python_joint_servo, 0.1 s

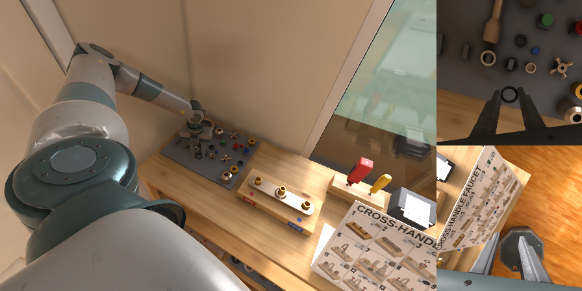R joints 103 58 -95 130 -82 90 -54, 463 -275 407, 0 0 -100, -82 -58 0, 40. L joints 76 74 -119 95 -100 49 -114, 449 565 72, 0 0 -100, 64 -77 0, 35. Torso joints 873. Base. Head 47 48. Camera 108 59 816, 45 49 -75, 73 -68 0
right.servo_j([1.792, 1.010, -1.660, 2.261, -1.424, 1.568, -0.939])
right.gripper.move(0.040)
left.servo_j([1.332, 1.292, -2.076, 1.662, -1.745, 0.847, -1.994])
left.gripper.move(0.035)
torso.move(0.873)
base.move(0.000, 0.000, 0.000)
head.move(0.825, 0.840)

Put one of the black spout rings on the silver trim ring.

right.servo_j([1.793, 1.011, -1.660, 2.262, -1.423, 1.569, -0.939])
left.servo_j([1.370, 1.207, -2.072, 1.772, -1.822, 0.916, -1.780])
left.gripper.move(0.026)
